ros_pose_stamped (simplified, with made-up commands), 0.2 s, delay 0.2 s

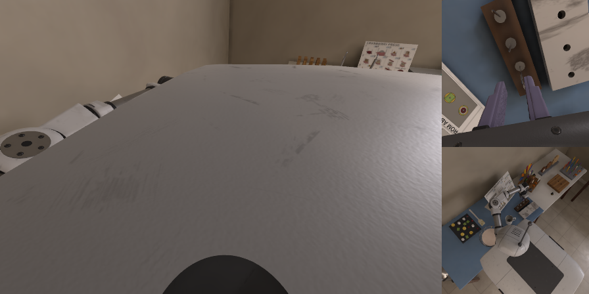R 512 -532 150, -2 -1 -100, -99 14 2, 25. Base. Head -71 43. Camera 197 -79 618, 24 -69 -68, -94 -33 0
pose: {position: {x: 0.5121, y: -0.5316, z: 0.1503}, orientation: {x: 0.656, y: -0.755, z: -0.001, w: 0.010}}
gripper: {position: 0.0249}
base: {forward: 0.0000, left: 0.0000, turn_left: 0.000}
head: {pan: -1.236, tilt: 0.746}

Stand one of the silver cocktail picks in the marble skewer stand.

pose: {position: {x: 0.5022, y: -0.5725, z: 0.1455}, orientation: {x: 0.693, y: -0.721, z: -0.001, w: -0.005}}
base: {forward: 0.0001, left: 0.0000, turn_left: 0.000}
head: {pan: -1.234, tilt: 0.747}
